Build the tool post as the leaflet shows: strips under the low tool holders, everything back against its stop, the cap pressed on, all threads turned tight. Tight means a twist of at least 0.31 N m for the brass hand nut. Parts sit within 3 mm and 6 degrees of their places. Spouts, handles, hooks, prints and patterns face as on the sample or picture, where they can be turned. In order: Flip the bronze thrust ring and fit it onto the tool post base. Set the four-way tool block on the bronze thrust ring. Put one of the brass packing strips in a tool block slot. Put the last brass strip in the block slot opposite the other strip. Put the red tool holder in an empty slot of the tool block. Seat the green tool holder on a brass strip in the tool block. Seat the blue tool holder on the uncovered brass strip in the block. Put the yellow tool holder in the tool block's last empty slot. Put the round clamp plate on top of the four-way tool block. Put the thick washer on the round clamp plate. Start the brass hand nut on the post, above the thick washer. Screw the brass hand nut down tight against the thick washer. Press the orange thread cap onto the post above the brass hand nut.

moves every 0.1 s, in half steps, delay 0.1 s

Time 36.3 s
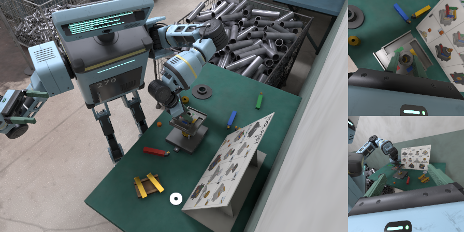C550 R383660399600506495495499400110e312726432 L515712429556582510520498402034e538639471

L496526501
L496516501
L496502501501500498500
hold
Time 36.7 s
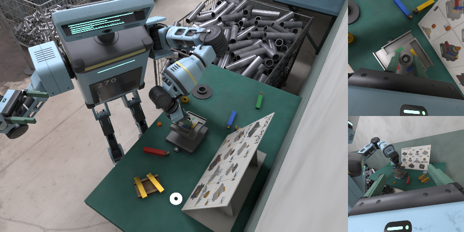C550 R383660399600506495495499400110e312726432 L515720429556582510520498402034e538644469

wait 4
L496488501
hold
hold
hold
L496492501501502498500
